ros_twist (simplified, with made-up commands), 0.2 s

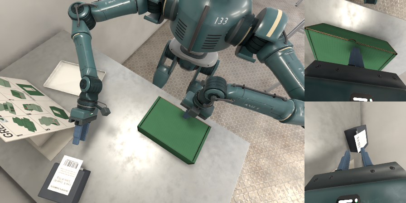R 667 -209 109, 84 21 -50, 49 11 86, 33. L 373 114 101, 13 -12 -98, 7 99 -11, 0. Base. Camera 646 51 670, -41 -15 -90, -47 88 6

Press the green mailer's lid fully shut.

right_twist: {linear: {x: 0.045, y: 0.010, z: -0.066}, angular: {x: 0.00, y: 0.00, z: 0.00}}
right_gripper: {position: 0.036}
left_twist: {linear: {x: 0.000, y: 0.000, z: 0.000}, angular: {x: 0.00, y: 0.00, z: 0.00}}
left_gripper: {position: 0.000}
cmd_vel: {linear: {x: 0.000, y: 0.000}, angular: {z: 0.00}}
